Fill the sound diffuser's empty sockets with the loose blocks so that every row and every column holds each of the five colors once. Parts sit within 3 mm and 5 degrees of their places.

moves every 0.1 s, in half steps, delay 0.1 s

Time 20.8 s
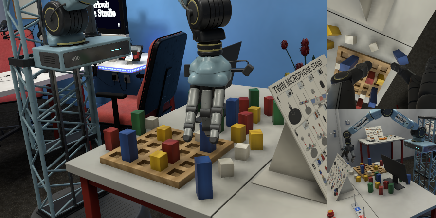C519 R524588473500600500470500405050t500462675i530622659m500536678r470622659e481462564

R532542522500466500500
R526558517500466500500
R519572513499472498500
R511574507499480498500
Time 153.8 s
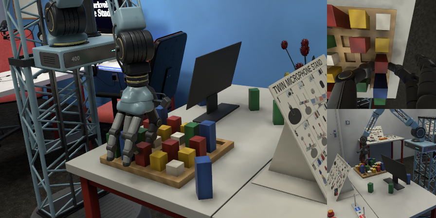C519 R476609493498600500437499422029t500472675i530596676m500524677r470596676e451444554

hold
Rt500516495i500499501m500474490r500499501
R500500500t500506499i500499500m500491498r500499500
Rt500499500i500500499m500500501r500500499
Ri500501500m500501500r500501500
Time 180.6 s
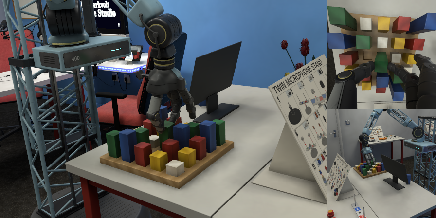C519 R494601513497599512563492578029t500471675i530595676m500524677r470595677e422450537

R500502492
R499502498494500500500
R500504508487500500500
R498508515483500499500
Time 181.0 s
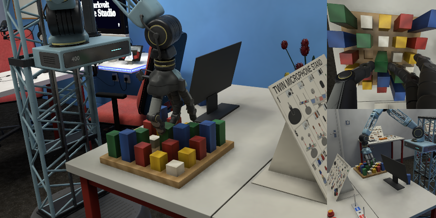C519 R495602512497599510562494578029t500471675i530595676m500524677r470595677e422450537

R496510516485500498500
R498508513487500498500
R499504511489500499500m500468487
hold
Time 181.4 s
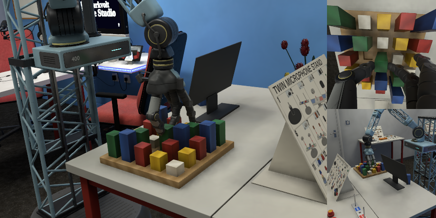C519 R494604515498600499563502578029t500471675i530595676m500524677r470595677e427445543

hold
R500500500
hold
hold
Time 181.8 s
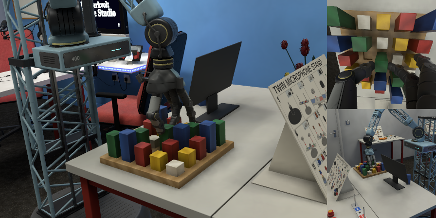C519 R494603515498600498563503578029t500472675i530595676m500524677r470595677e429443544

hold
Rt500511496m500483494
Rt500499500m500499500
Rm500501500
hold
Rt500499500
Rm500500499
Rt500497500m500502500
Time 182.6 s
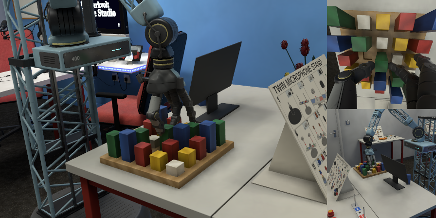C519 R494604515498600498563503578034t500470675i530595676m500527678r470595677e429444544

Rm500502500
hold
hold
R500490500i500507497m500502500r500507497
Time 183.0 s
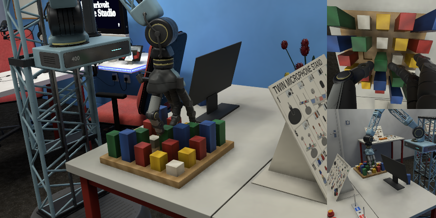C519 R494603515498600498563503578038t500467676i530595676m500528678r470595677e429443544

R498472501500498500500t500501500i500518490r500517491
R494452514500492500500t500497500i500520489m500505500r500519489
R486436536500486500500t500496500i500519488m500506500r500516490
R479434561500482500500i500514490r500513490
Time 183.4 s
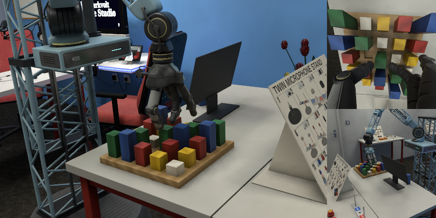C519 R494598516498600498561503580040t500467676i530609669m500531678r470608670e426440547

R472444580502480499500i500509493r500511491
R471458590502480499500i500505495r500505495e468450552
R473470598502480501500t500499500i500503497r500503497e476456551
R477476603502480501500r500503497e487460552
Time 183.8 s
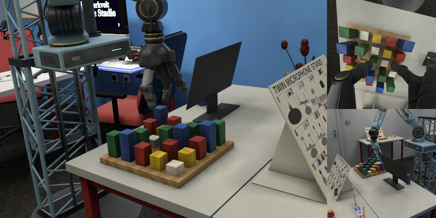C519 R489586532499600497549503587049t500463676i530623659m500535678r470619662e419428559

R483482603502480501500r500507494e493464552
R488486604502480501500e499468551
R495490606502480501500e504474547
R504492608502480499500e510478541
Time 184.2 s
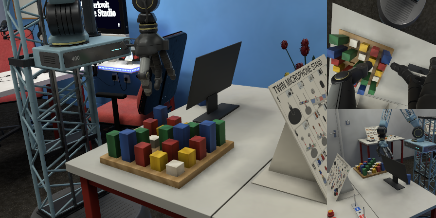C519 R484581554499600498535503594050t500463676i530624657m500536678r470621660e418419571

R509496606502480499500
R517498604502480499500
R525502603502480501500
R533504601502480501500
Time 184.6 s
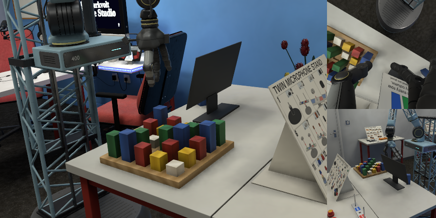C519 R486580577500600497520503598050t500463676i530624657m500536678r470624657e422415581

R541506598504480499500
R548508594504480499500
R555510590502480499500
R562512586502480499500
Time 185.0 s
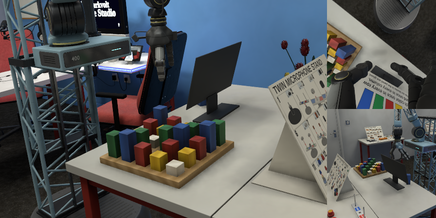C519 R494581598500600498505502600050t500463676i530624657m500536678r470625657e432415585

R565514583502480499500
R570516577502480499500
R575518573502480499500e579542491
R577520568502480499500e579546491
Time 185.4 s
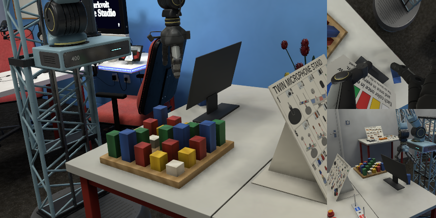C519 R508584616500600499490501600050t500463676i530624657m500536678r470625657e449421586

R580522563502480499500
R578526558502480499500
R570530552502480499500
R553532536501482498500
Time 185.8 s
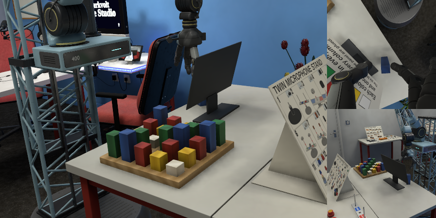C519 R525589631499600500475500597050t500463676i530624657m500536678r470625657e466432585

R533528519501486498500
R515520508499492498500
R505508503499496498500
hold
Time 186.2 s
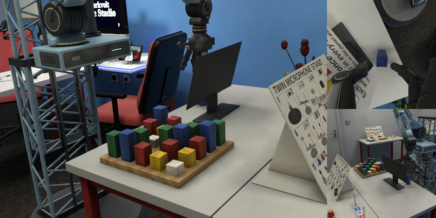C519 R533595636499600500465500594050t500463676i530624657m500536678r470625657e476439586

hold
hold
R500512500502502499500
R498524501t500501500m500499500
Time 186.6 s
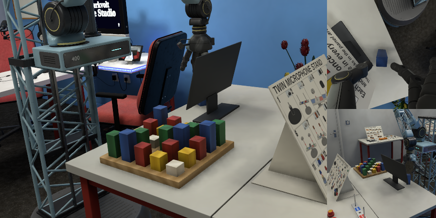C519 R533596636500600500465500594050t500463676i530624657m500536678r470625657e476439586

R498528499500502500500t500504500m500495500
R500526500
R501518502t500504500m500495500
R500510500t500504500m500495500
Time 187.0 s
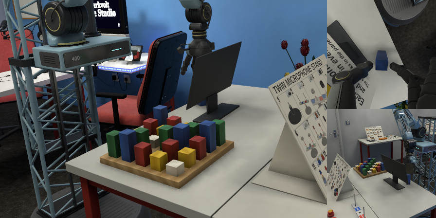C519 R533601636500600500466500594044t500465676i530624657m500532678r470625657e480442587

Rt500504500m500496500
Rt500504500m500496500
Rt500504500m500496500
R499498498t500504500m500496500
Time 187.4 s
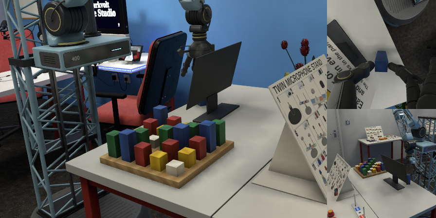C519 R533602636500600500466500594035t500469675i530624657m500528678r470625657e481442587

R498482499t500503499m500494498
R494466494500502500500t500511496i500494505m500481493r500497503
R479452473500506500500t500519493i500493506m500469487r500493506
R461446449501512502500t500522492i500493506m500467486r500491508
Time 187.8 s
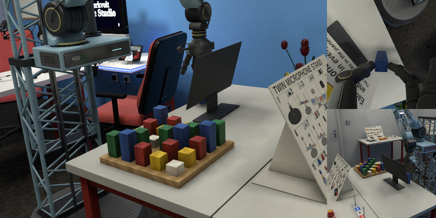C519 R533599636500600500467500594031t500471675i530624658m500526678r470624657e478440587

R447446430503518503500t500522492i500492506m500467486r500492507e416456463
R444452419503520503500i500492506r500492506e409460461
R442460413501520504500i500492506r500492505e408464467
R442464413501520504500i500492505r500494504e412468472
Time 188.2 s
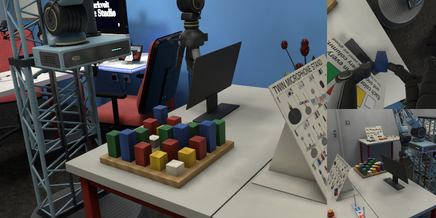C519 R523588622499600501478499597029t500472675i530614666m500525677r470614666e460430580

R445466410501522504500i500492505r500493504
R446468406503522503500i500492505r500492505
R450470404503522503500i500492504
R451472402501522504500r500494503
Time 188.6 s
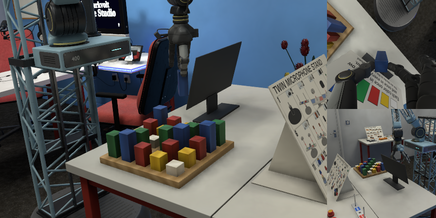C519 R511580602498600503493497600029t500472675i530605672m500525677r470605671e441423575

R454474403501522504500
R458476402503522503500i500496502
R458478398503522503500i500496502r500497501
R462480395501522504500
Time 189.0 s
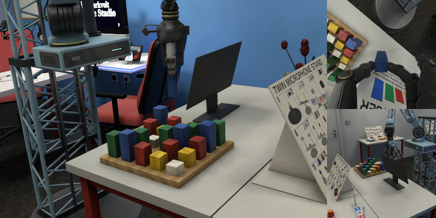C519 R501574581497600506510495599029t500472675i530598675m500525677r470599674e425420572

R464482396501522504500r500496501
R468484395501522504500e456510474
R471488392501522504500
R473490391502524501500
